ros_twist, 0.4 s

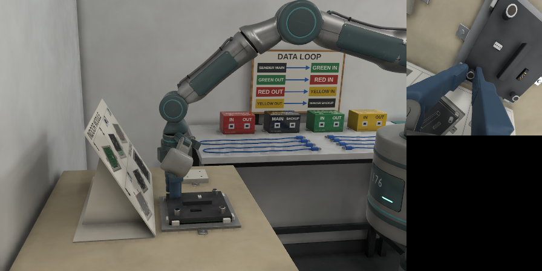R 720 -124 37, 0 0 -100, -21 98 0, 14. Base. Camera 822 932 498, -16 -95 -27, -99 16 2

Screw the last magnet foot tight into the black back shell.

twist: {linear: {x: 0.012, y: -0.002, z: 0.002}, angular: {x: 0.00, y: 0.02, z: -1.78}}
gripper: {position: 0.025}
cmd_vel: {linear: {x: 0.000, y: 0.000}, angular: {z: 0.000}}
